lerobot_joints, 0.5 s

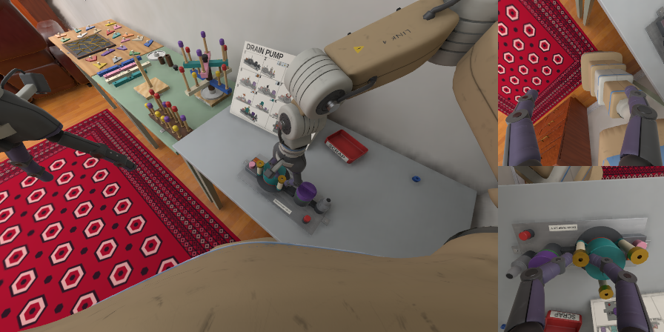R joints 107 14 -112 120 -68 6 158, 292 -166 115, 1 0 -100, 82 57 1, 21, tips 0 -20 146, 0 18 147. L joints 151 39 -122 130 -67 41 -94, 269 239 310, 0 0 -100, 0 -100 0, 126, tips 0 75 146, 0 -74 147. Torso joints 568. Base. Camera 68 -40 566, 53 -6 -84, -15 -99 -2
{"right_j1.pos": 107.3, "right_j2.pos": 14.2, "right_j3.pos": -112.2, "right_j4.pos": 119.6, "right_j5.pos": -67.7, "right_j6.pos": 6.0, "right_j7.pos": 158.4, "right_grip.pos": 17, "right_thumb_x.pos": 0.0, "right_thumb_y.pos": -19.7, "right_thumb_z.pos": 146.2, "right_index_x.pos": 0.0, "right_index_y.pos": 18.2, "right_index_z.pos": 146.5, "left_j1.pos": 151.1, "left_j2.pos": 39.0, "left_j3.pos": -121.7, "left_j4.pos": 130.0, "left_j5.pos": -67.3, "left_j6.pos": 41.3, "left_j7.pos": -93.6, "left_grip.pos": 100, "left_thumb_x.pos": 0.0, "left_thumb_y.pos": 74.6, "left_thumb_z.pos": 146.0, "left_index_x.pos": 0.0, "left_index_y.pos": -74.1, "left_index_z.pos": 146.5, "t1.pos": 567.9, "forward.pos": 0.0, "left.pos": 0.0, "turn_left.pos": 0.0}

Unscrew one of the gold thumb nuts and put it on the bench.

{"right_j1.pos": 108.6, "right_j2.pos": 13.5, "right_j3.pos": -114.1, "right_j4.pos": 119.4, "right_j5.pos": -65.6, "right_j6.pos": 6.5, "right_j7.pos": 102.4, "right_grip.pos": 3, "right_thumb_x.pos": 0.0, "right_thumb_y.pos": -2.8, "right_thumb_z.pos": 139.2, "right_index_x.pos": 0.0, "right_index_y.pos": -4.0, "right_index_z.pos": 136.6, "left_j1.pos": 151.0, "left_j2.pos": 39.0, "left_j3.pos": -121.8, "left_j4.pos": 130.1, "left_j5.pos": -67.3, "left_j6.pos": 41.2, "left_j7.pos": -93.6, "left_grip.pos": 100, "left_thumb_x.pos": 0.0, "left_thumb_y.pos": 74.6, "left_thumb_z.pos": 146.0, "left_index_x.pos": 0.0, "left_index_y.pos": -74.1, "left_index_z.pos": 146.5, "t1.pos": 568.4, "forward.pos": 0.0, "left.pos": 0.0, "turn_left.pos": 0.0}
